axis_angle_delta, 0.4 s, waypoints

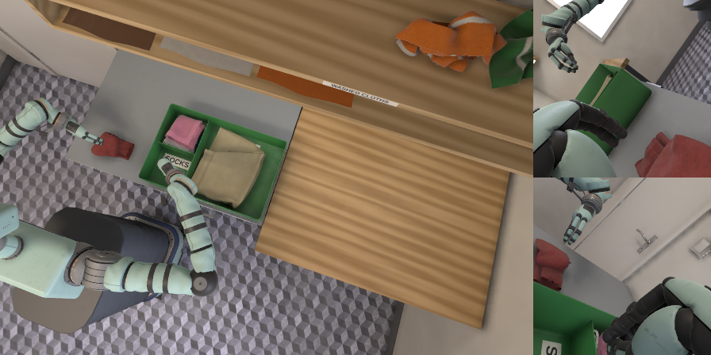R 457 -245 973, 17 26 -95, 52 79 31, 0, tips 10 36 102, 18 41 105, 3 42 106. L 475 115 880, 6 -27 -96, 14 96 -26, 61, tips 13 -3 105, 18 -76 105, 4 -76 105. Base. Camera 322 -680 2073, 19 7 -98, 34 -94 0

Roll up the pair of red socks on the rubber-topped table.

right position: 0.0 0.0 0.0; thumb: -0.1 0.2 0.0; index: 0.0 -0.2 0.0; middle: 0.0 -0.1 0.0
left position: 0.1 0.8 0.1; rotation: 0.13 -0.31 -0.94 1.4; gripper: 6.1; thumb: 0.0 0.0 0.0; index: 0.0 0.0 0.0; middle: 0.0 0.0 0.0
base: 0.0 0.0 0.0
